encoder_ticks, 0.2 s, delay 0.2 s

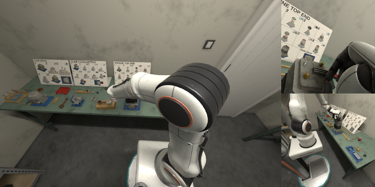R joints -47 11 123 -90 63 106, 548 248 1034, 28 -12 -95, 86 -40 30, 0, tips 23 52 155, 27 75 155, 9 62 102, -14 57 91, -30 57 81. Torso joints 571. Base. Head 3 49. Camera 18 162 1634, 65 3 -76, 5 -100 0
1515,2174,3449,1023,2765,3256,0,23,52,155,27,75,155,9,62,102,-14,57,91,-30,57,81,571,0,0,2048,2083,2610

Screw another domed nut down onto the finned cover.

1514,2369,3140,1176,3184,3173,0,26,65,150,28,68,151,9,62,95,-14,58,85,-30,58,76,571,0,0,2048,2083,2610
